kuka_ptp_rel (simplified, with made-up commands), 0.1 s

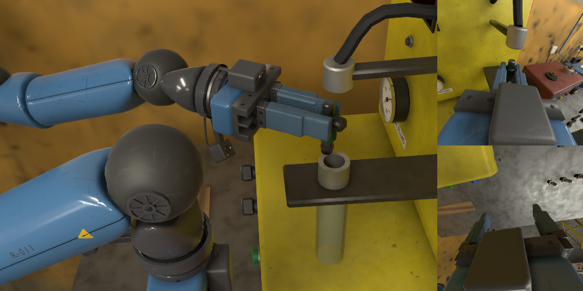R joints 0 49 65 0 -114 0, 683 -216 264, 0 0 -100, 0 -100 0, 94. L joints -16 41 65 35 -22 -34, 838 -44 392, 88 -47 -4, -47 -88 -1, 19. Torso joints 817. Camera 767 -487 738, -9 76 -64, 99 2 -12

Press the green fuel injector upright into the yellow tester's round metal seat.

L: PTP_REL {A1 -0.07, A2 0.37, A3 -1.86, A4 2.37, A5 1.21, A6 -2.54}
L: GRIP(0.0)
